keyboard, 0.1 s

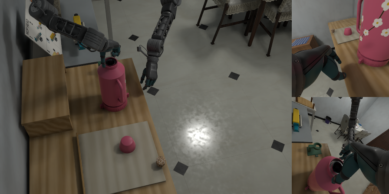R -165 952 1064, 1 100 0, 52 -1 85, 81, tips 15 -1 124, 23 95 126, 6 95 125, -10 41 66. L -13 1212 1143, -40 91 -11, -26 0 96, 22, tips 15 -21 125, 15 -72 125, 6 -43 74, -10 -40 66. Base. Camera 1263, 0 75 66, 100 0 0

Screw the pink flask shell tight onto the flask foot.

R> q6 x1 L> x1
